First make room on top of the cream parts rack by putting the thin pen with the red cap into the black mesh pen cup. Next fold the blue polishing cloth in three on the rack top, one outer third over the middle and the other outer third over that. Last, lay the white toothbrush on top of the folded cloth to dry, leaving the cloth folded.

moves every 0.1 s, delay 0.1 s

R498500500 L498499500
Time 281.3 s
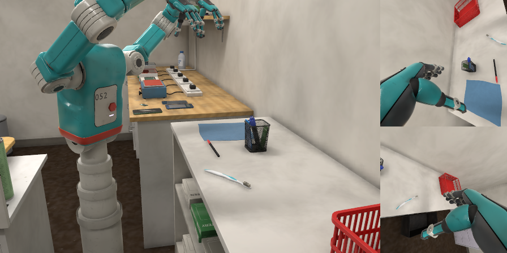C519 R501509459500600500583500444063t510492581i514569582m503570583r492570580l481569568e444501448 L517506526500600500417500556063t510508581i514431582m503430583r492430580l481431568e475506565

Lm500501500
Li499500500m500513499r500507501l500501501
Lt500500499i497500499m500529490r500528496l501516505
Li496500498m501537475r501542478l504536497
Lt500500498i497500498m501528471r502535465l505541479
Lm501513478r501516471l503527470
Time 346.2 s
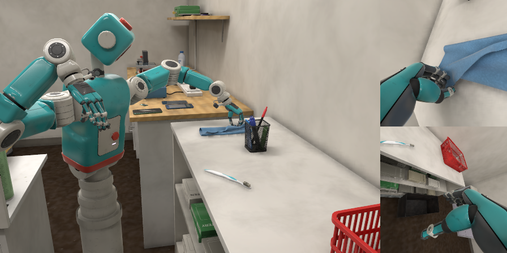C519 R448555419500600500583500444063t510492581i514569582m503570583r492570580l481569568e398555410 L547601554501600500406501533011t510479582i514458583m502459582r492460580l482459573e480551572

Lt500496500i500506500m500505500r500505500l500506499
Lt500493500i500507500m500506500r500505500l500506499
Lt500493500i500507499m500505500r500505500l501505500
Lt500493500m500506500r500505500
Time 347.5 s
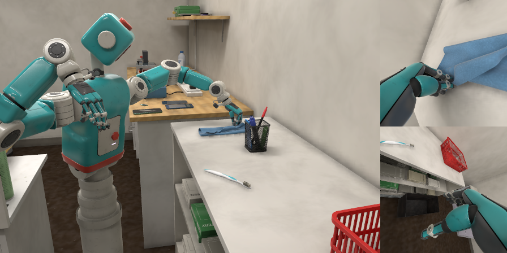C519 R448555419500600500583500444063t510492581i514569582m503570583r492570580l481569568e398555410 L547601554500600500406500533000t511473583i517466583m502468583r491472581l483470572e480551572

hold
L499497500i496510496m500505498
L499492500t501479492
L501489498502502500500i497511495m500506497
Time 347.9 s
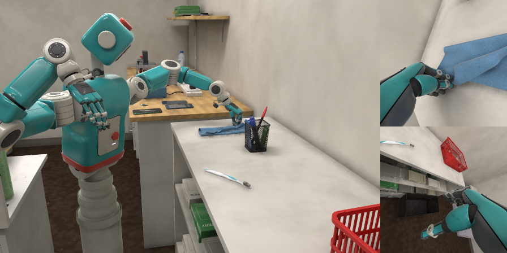C519 R448555419500600500583500444063t510492581i514569582m503570583r492570580l481569568e398555410 L547601554500600500406500533000t511472583i516466583m503467583r491472581l483470572e480551572

L502487496505504500500
L503487495509506500500m502506497
L504488494513509501500
L504490493515510501500
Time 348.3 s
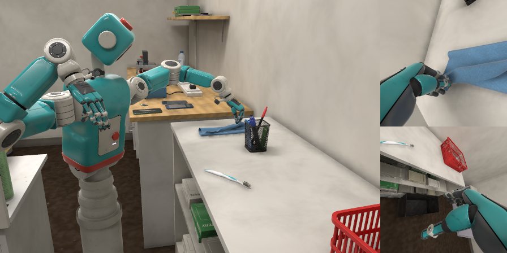C519 R448555419500600500583500444063t510492581i514569582m503570583r492570580l481569568e398555410 L548596553500600507407497538000t508468582i513468583m501467583r491472581l483470572e481551571

L504490493515510501500
L504492493515511501500
L503494493515511502500
L503496492515510503500
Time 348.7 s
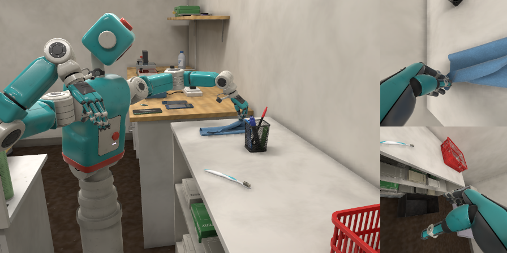C519 R448555419500600500583500444063t510492581i514569582m503570583r492570580l481569568e398555410 L551592550501596529415486550000t509468582i513467583m503466584r491472580l483470572e486559569

L503497490514510503500
L503499489514511503500
L503501488515511503500
L504504487515511503500
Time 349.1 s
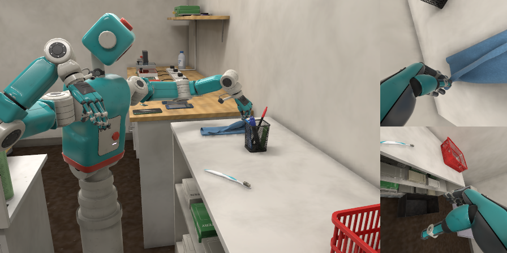C519 R448555419500600500583500444063t510492581i514569582m503570583r492570580l481569568e398555410 L553591546503586550425469559000t509468582i513467583m503466584r491472580l483470572e494569559

L504506486514510504500
L504509486511508503500
L504511487507505502500m500508496
L503513488
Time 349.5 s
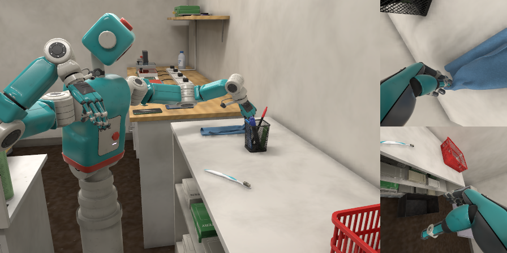C519 R448555419500600500583500444063t510492581i514569582m503570583r492570580l481569568e398555410 L555594542506577564434455561000t508468582i513468583m503465584r491472580l483470572e497571553

L503513490501501500500
L501508494
hold
hold
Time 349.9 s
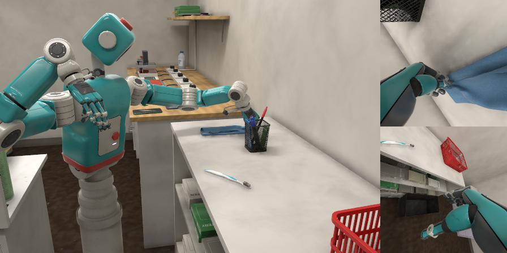C519 R448555419500600500583500444063t510492581i514569582m503570583r492570580l481569568e398555410 L557598537507575566436453561000t507467581i513468582m501466584r491472580l483470572e499573549

hold
L499499500
L499498499i500509496
Lt504492497i500505498m502504498r500496500l498495501
Lt503504500i501496500m501497498r499491501l498491501
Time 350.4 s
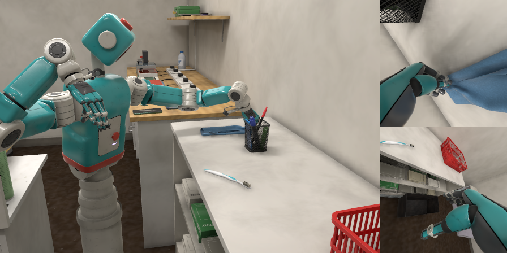C519 R448555419500600500583500444063t510492581i514569582m503570583r492570580l481569568e398555410 L557598537507575566436453561000t507467581i513468582m501466584r491472580l483470572e499573549

Lt502513501i501490501m501492499r499488500l499487500
Lt502515500i501489500m501492498r500488500
Lt503516500i500492500m501493499r501493499
Lt501506500m501497500r501496500l501497499
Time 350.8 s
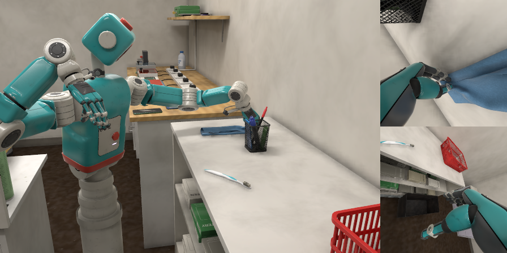C519 R448555419500600500583500444063t510492581i514569582m503570583r492570580l481569568e398555410 L557598537507575566436453561006t509476582i514460583m502459583r491461581l481459573e499573549

Lm500499500
L499499499t499499500m500501500
L500498496l500499500
L501496493499500500500t500499500
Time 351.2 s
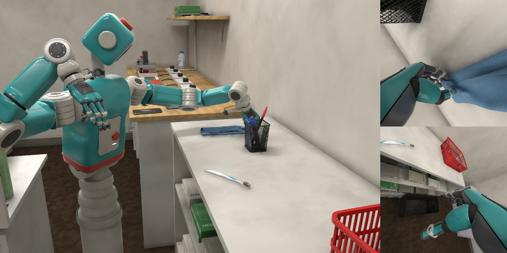C519 R448555419500600500583500444063t510492581i514569582m503570583r492570580l481569568e398555410 L557598537507575566436453561015t510482582i514457583m503456583r492457580l482456572e499573548

L500491493495500500500
L497485496491501500500
L495482499486503500500
L493482501483504501500
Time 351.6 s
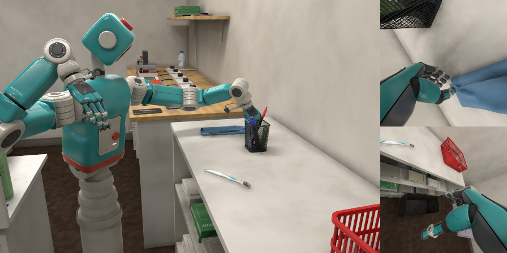C519 R448555419500600500583500444063t510492581i514569582m503570583r492570580l481569568e398555410 L558595534508579560437457564014t510481582i514457583m503457583r492457581l482455572e500572548

L492484503482504502500
L492486503482505502500
L493489503485504501500
L494492503490503501500
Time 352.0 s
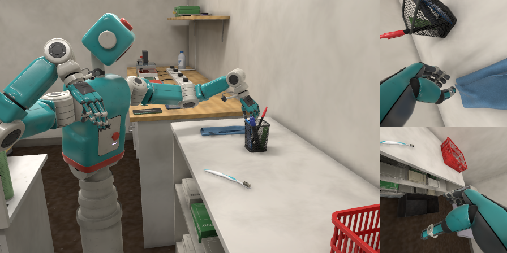C519 R448555419500600500583500444063t510492581i514569582m503570583r492570580l481569568e398555410 L555588534509592538442474577014t510481582i514457583m503457583r492457581l482455572e498570553

L496495502494502500500
L497498500498501500500
hold
hold
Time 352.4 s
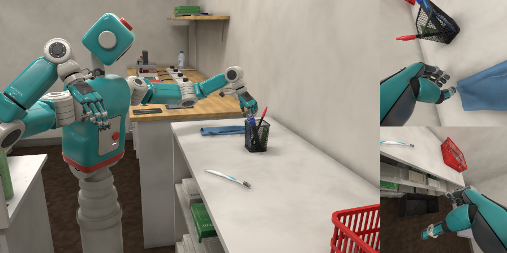C519 R448555419500600500583500444063t510492581i514569582m503570583r492570580l481569568e398555410 L554586535509596528445482581014t510481582i514457583m503457583r492457581l482455572e497570555

hold
Lt500503501i500496501m500503499
Lt500511501i499487501m500510491r501507495l501504499
Lt500520500i497479499m501513480r501516483l503512492
Lt500523497i496479497m501512473r502517470l504518481
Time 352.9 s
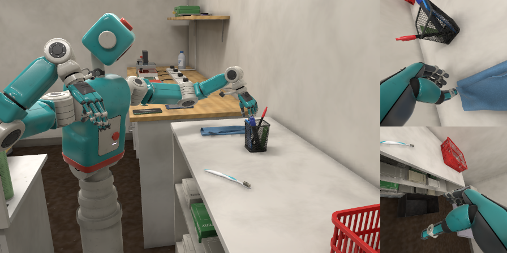C519 R448555419500600500583500444063t510492581i514569582m503570583r492570580l481569568e398555410 L554586534509596528445481581021t510487583i513449584m503464577r492461578l482458571e497570555

Li497485497m501505478r500508471l503514474
Ll501507477
Li500497499m500500495r500499493l500501486
Lm500500497r501501498
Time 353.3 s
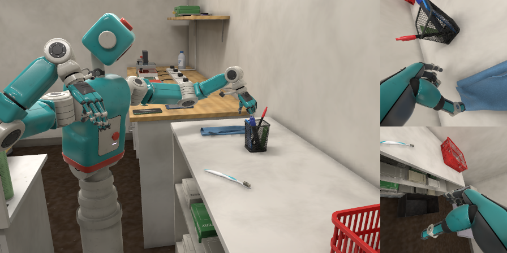C519 R448555419500600500583500444063t510492581i514569582m503570583r492570580l481569568e398555410 L554586534509596528445481581045t510507580i510431581m504472552r493473546l486475544e497570555

L497499500t500499499i500503498r501500498l500500497
L490497498499504500500t500496498i500504498
L481494494498509500500t500494501i500506501m500500499r500500498
L472492490498514500500t500500499i500501499r500500499
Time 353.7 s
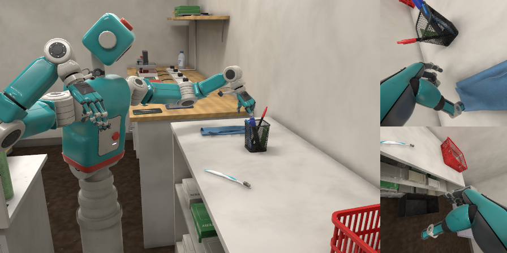C519 R448555419500600500583500444063t510492581i514569582m503570583r492570580l481569568e398555410 L551585533511596526450483585041t510504579i510435579m504472549r494474544l486474539e495570557

L466491487498517500500t500492495i500509494
L465492483497518500500t500492493
L467493479497519500500t500491494i500509495
L471495475497519500500t500492497i500508498
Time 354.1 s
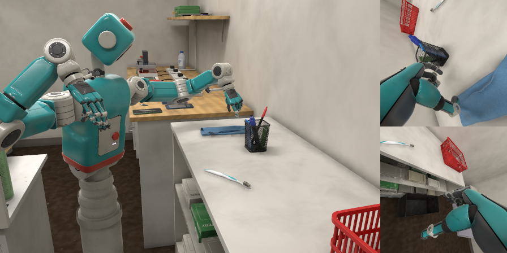C519 R448555419500600500583500444063t510492581i514569582m503570583r492570580l481569568e398555410 L539582527517597520470485594029t510496574i510443574m504472549r494474543l486475539e491568563

L474497471497518500500t500493499i500505499
L477498467497518500500t500496499i500501499
L479499465497519500500t500494499i500503499m500500499r500500499
L481499464497519500500t500503500i500501500m500499500r499500500
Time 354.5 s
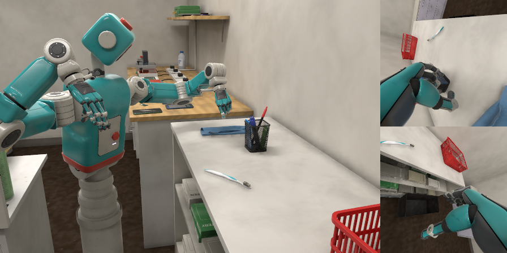C519 R448555419500600500583500444063t510492581i514569582m503570583r492570580l481569568e398555410 L528581512521597510500490599018t510488572i510449572m504472549r494474543l486475539e493572559

L481500463497518500500t500501500i500505499
L482500461497518500500t501501500i500500501m500500501r500500501
L484501459497518500500
L488504455496519500500t500499500
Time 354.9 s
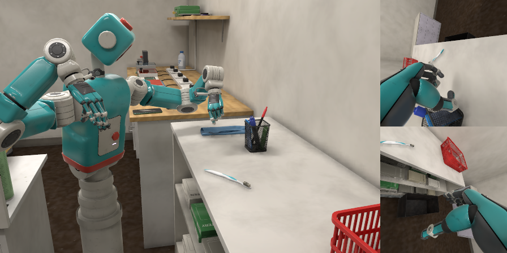C519 R448555419500600500583500444063t510492581i514569582m503570583r492570580l481569568e398555410 L521581495523597500527494596018t511489572i511451573m504471549r493474544l486475539e499576548

L492506452497518500500i500499500
L498508450497517500500
L503510449497515500500
L507512450498514499500
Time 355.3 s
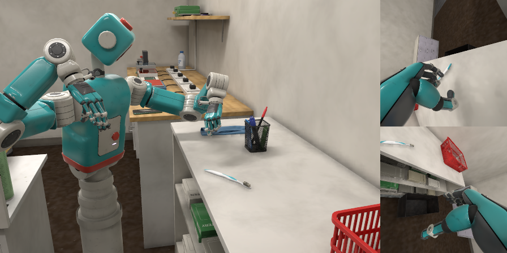C519 R448555419500600500583500444063t510492581i514569582m503570583r492570580l481569568e398555410 L520584476521597491548497588018t510488572i511450573m504471549r494474544l486475539e502578534

L509512451498513499500
L509513452497512500500
L509514454498510500500
L506514463499507500500
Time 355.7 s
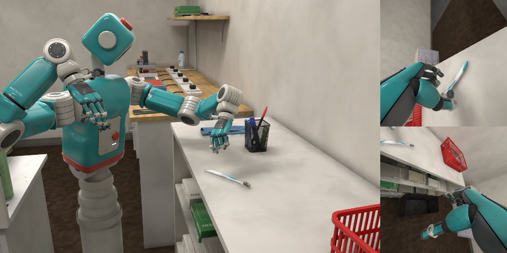C519 R448555419500600500583500444063t510492581i514569582m503570583r492570580l481569568e398555410 L524590454519597484563500577018t510488572i511450573m504471549r494474544l486475539e502575514

L503514475
L500510489
L499506499
hold
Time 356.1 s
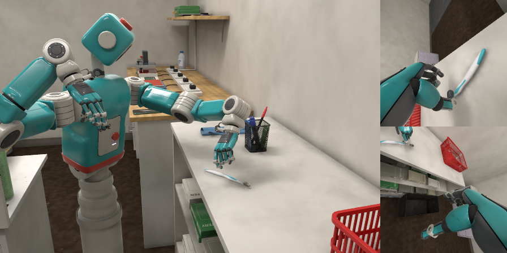C519 R448555419500600500583500444063t510492581i514569582m503570583r492570580l481569568e398555410 L525595444519597483567500574018t510488572i511450573m504471549r494474544l486475539e498568500

L498501503
hold
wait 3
L498499504
L498499505
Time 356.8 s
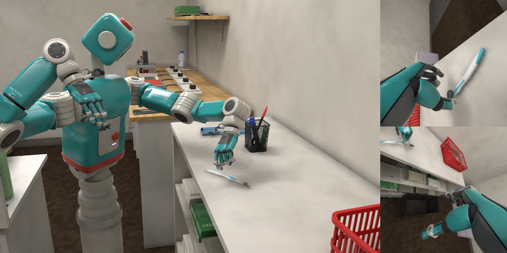C519 R448555419500600500583500444063t510492581i514569582m503570583r492570580l481569568e398555410 L526596444519597483567500575018t510488572i511450573m504471549r494474544l486475539e498568500

hold
hold
L498501503
L498507503
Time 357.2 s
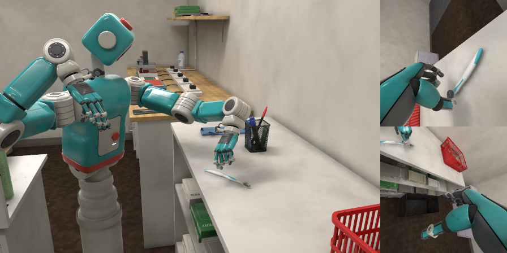C519 R448555419500600500583500444063t510492581i514569582m503570583r492570580l481569568e398555410 L526595445519597483567500575018t510488572i511450573m504471549r494474544l486475539e498569500

L498513504499500499500
L498515503
L499513503
L498511503
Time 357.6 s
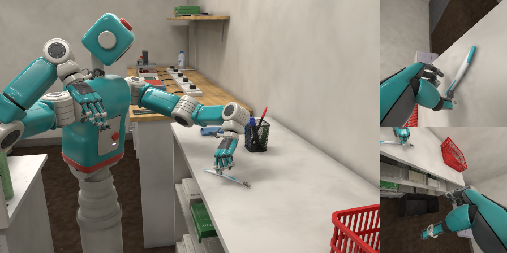C519 R448555419500600500583500444063t510492581i514569582m503570583r492570580l481569568e398555410 L526600445519597482567500575018t510488572i511450573m504471549r494474544l486475539e498572501

L498510503
L498506502
hold
hold
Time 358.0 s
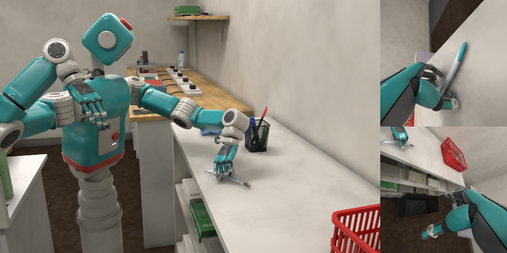C519 R448555419500600500583500444063t510492581i514569582m503570583r492570580l481569568e398555410 L526604445520596482567500575018t510489572i511450572m504471549r494474544l486475539e497573501

Lt501494501i500504501
hold
hold
Lt501497500i501505501
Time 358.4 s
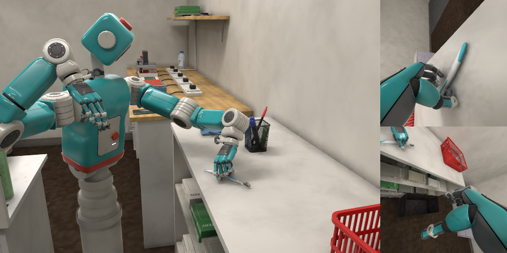C519 R448555419500600500583500444063t510492581i514569582m503570583r492570580l481569568e398555410 L526604445520596482567500575013t510485572i511452572m504471549r494474544l486475539e497573501

hold
Lt501498500i501505501
Lt500503500
Lt500504500i500505500
hold
Li500504500
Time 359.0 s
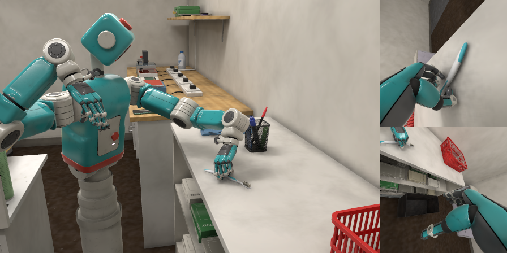C519 R448555419500600500583500444063t510492581i514569582m503570583r492570580l481569568e398555410 L526604445519596482567500575011t511485572i511457572m504472549r494474544l486475539e497573501

Li500504501
Li500502501
Lt501494499i501503499m500500499r500500499
Lt501488497i501508496m500500498r500500498l501500499
L499500503t502484495i502511494l501500498
L498497502i502509496m500500498r500500498
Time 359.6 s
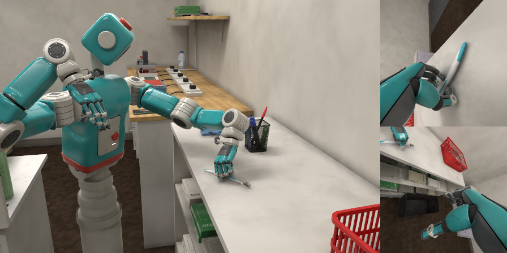C519 R448555419500600500583500444063t510492581i514569582m503570583r492570580l481569568e398555410 L526604445519596482567500575004t511481570i512462571m504472548r494474543l486475539e497573501

L498493502i502509496m500500498r500500498
L498490502t501495498i500507497l500500498
L497488503t500499500i501504498m500500498r500500498
L497486503m500500498
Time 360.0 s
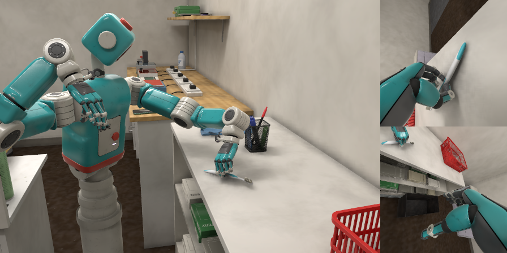C519 R448555419500600500583500444063t510492581i514569582m503570583r492570580l481569568e398555410 L526602445520597483567500575000t511477570i512462572m504472546r494474541l486474537e498572501

L498485503500500500500r500500498l500500499
L498489502t500495499i501506497m500500498l500499499
Lt501494499i501504499
Lt501494498i501504499r500499499l500499499
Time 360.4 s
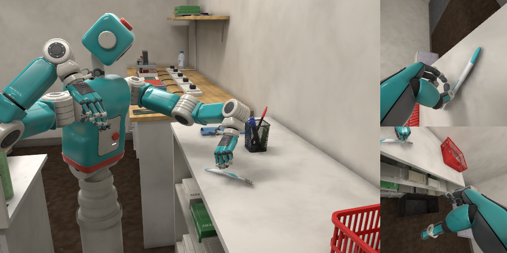C519 R448555419500600500583500444063t510492581i514569582m503570583r492570580l481569568e398555410 L526597445520597483567500574000t511476570i513466570m504472544r494474539l486474535e498570501

Lt500498502i500500503m500500506r500500505l500501505
Lt500498502i499501502l500501505
Lt500498502
Lt500499500i499500500
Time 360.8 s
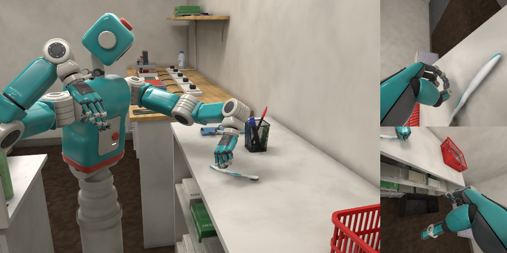C519 R448555419500600500583500444063t510492581i514569582m503570583r492570580l481569568e398555410 L526597445520597483567500574000t511474572i513466572m504472547r494474542l486475538e498570501

Lt500496497i500503498m500499499r500499499l500499499
Lt501496497i501504498m500500499
L501500505501499501500t501497498i501503499m500500499r500500499
L503501508503497503500t501499500i500500499
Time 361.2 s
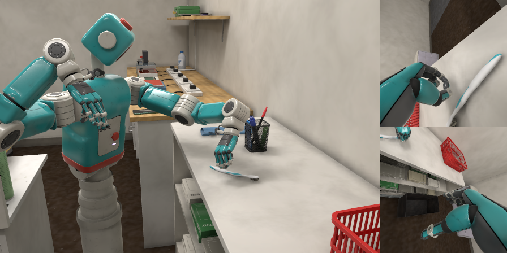C519 R448555419500600500583500444063t510492581i514569582m503570583r492570580l481569568e398555410 L526597445519597483567500575000t511473572i513467572m504471548r494473542l486474538e498570501

L505502511504496505500t500509501i499489501m500500501r500500501l500501501
L505503512504496505500i498489501
L504505511503496504500t499511500i498488501
L502508509502497503500t500508500i499493500m500500501e493482488
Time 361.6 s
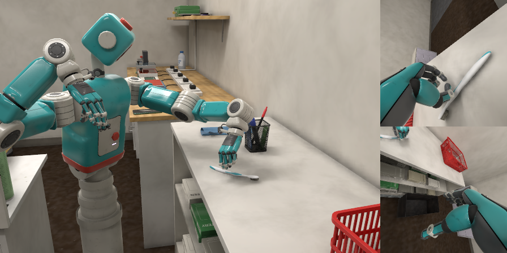C519 R448555419500600500583500444063t510492581i514569582m503570583r492570580l481569568e398555410 L528598448514598489563500578003t511479573i512459573m504472548r494473543l486474539e498566499

L499511507
L496512505e499506500
L496510504e501511503
L496507504e498503497
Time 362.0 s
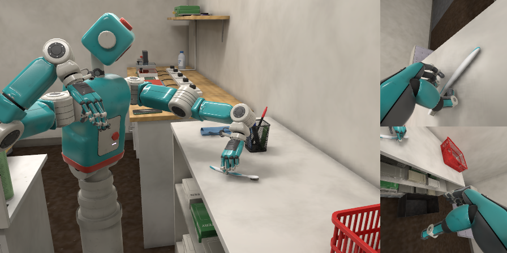C519 R448555419500600500583500444063t510492581i514569582m503570583r492570580l481569568e398555410 L530603450512599491561500579015t511486573i511452573m504472549r494473543l486475539e496565497

Le497496495
Lt500499500
L497502503t500499500
hold
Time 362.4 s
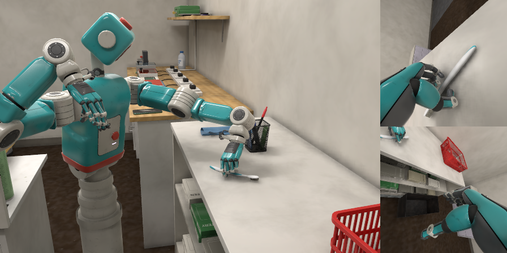C519 R448555419500600500583500444063t510492581i514569582m503570583r492570580l481569568e398555410 L529604450512599491561500579015t511487572i511453573m504472549r494473543l486475539e496563496

hold
Lt500498500i500500501
Lt500494500i500504501
Lt501495500
hold
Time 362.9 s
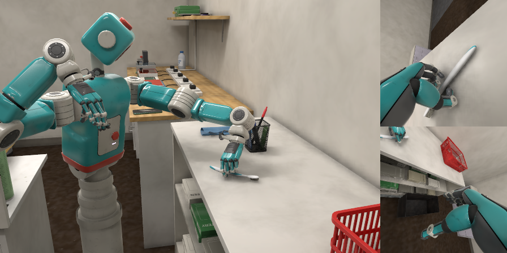C519 R448555419500600500583500444063t510492581i514569582m503570583r492570580l481569568e398555410 L529604450512599490561500579011t510484572i511454572m504472549r494473543l486475539e496563496

Lt501498500i501504500
Li500504500
Lt500503500i501504501
Li500504501
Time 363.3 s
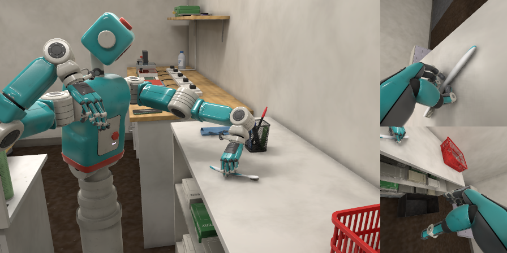C519 R448555419500600500583500444063t510492581i514569582m503570583r492570580l481569568e398555410 L529604450512599490561500579006t511481572i511457572m504472549r494473543l486475539e496563496

Li500504501
Li500504501
Li500504501
Li500504501
Li500504501
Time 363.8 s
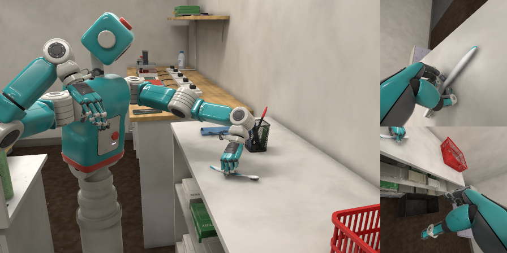C519 R448555419500600500583500444063t510492581i514569582m503570583r492570580l481569568e398555410 L529604450512599490561500579006t511484572i512463572m504472549r494473543l486475539e496563496

hold
Lt500498500i500499500
Lt500493499i500502499m500500499
Lt501490498i501506497m500500498r500500498l501500498
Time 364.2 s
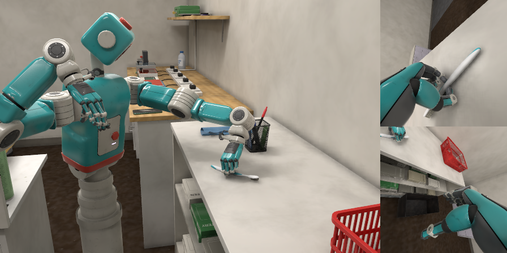C519 R448555419500600500583500444063t510492581i514569582m503570583r492570580l481569568e398555410 L529604450512599490561500579005t511483571i512465572m504472549r494473543l486475539e496563496

Lt501489497i501508496
Lt501492497m500500498
L497499504t501491497i501508496m500500498r500500498l501500498
L497497504m500500498e502504501
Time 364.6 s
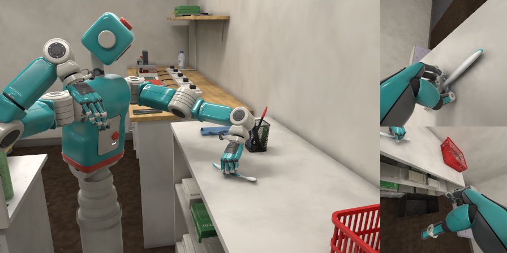C519 R448555419500600500583500444063t510492581i514569582m503570583r492570580l481569568e398555410 L529604450512599491561500579001t511479571i514466572m504472547r494473541l486475537e496563496

L497495503t502492497i500508495m500500498e502503503
L497493503t502495499i500507496m500500498r500500498l500500498e502502502
L497492503t502498499i500505497m500500498l500500499e501499501
L497493503e501499501
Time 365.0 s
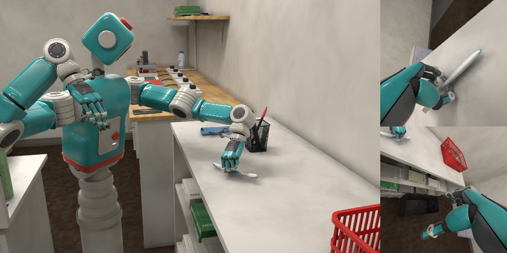C519 R448555419500600500583500444063t510492581i514569582m503570583r492570580l481569568e398555410 L530602450512599491561500579001t511479572i513465573m504471544r494473539l487475535e496564497

L497493503m500499499r499499500l500499500
L497493503i501504497
L496493503
L496493503
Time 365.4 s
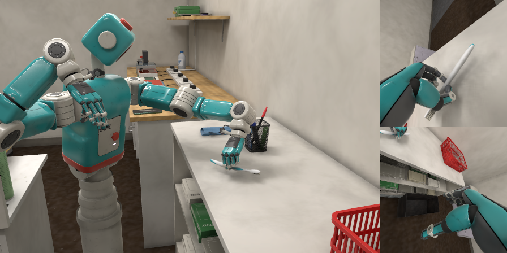C519 R448555419500600500583500444063t510492581i514569582m503570583r492570580l481569568e398555410 L530599450512599491561500579002t512480571i512466572m504471543r493472539l486474535e497563497

L497495504e499496498
hold
L496499503
hold
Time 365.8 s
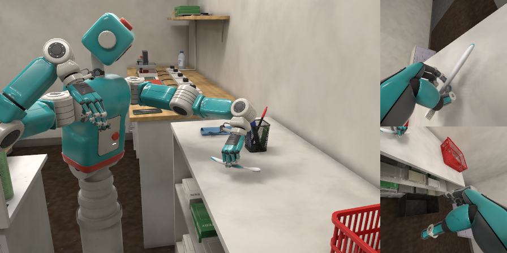C519 R448555419500600500583500444063t510492581i514569582m503570583r492570580l481569568e398555410 L530598450512599491561500579002t512480571i513466572m504471543r493472539l486474535e497562497

hold
hold
L496495507500499500500
L493491512500498500500
L492490515500497500500
